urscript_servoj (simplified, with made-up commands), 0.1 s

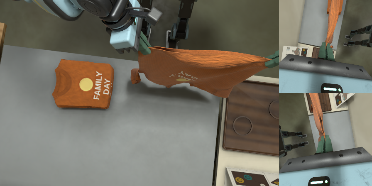R joints 129 34 -69 97 -68 89 -20, 438 -72 1335, 23 47 -85, 97 0 25, 3. L joints 125 54 -61 97 -63 100 -38, 434 240 1340, 22 -47 -85, -97 1 -26, 2. Torso joints 483. Base. Camera 627 -67 2002, -11 -1 -99, -12 99 0
right: servoj([2.2525, 0.5888, -1.1990, 1.6986, -1.1927, 1.5470, -0.3538])
right: rq_move(249)
left: servoj([2.1753, 0.9380, -1.0721, 1.6940, -1.1039, 1.7432, -0.6590])
left: rq_move(249)
set_torso([0.483])
set_base([0.000, 0.000, 0.0000])

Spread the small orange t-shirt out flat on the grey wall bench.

right: rq_move(244)
left: servoj([2.1750, 0.9378, -1.0720, 1.6936, -1.1040, 1.7431, -0.6608])
left: rq_move(255)
set_base([0.000, 0.000, 0.0001])
